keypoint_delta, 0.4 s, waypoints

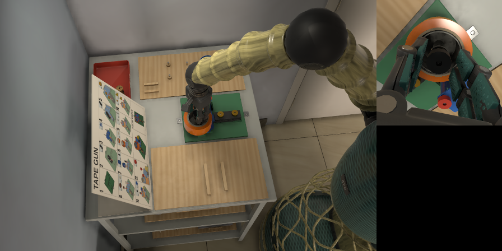R 24 1171 669, -1 100 0, -59 0 81, 44. Base. Camera 1286, -1 89 46, 100 1 0

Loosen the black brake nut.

R500500500486500519514500482 B500500500
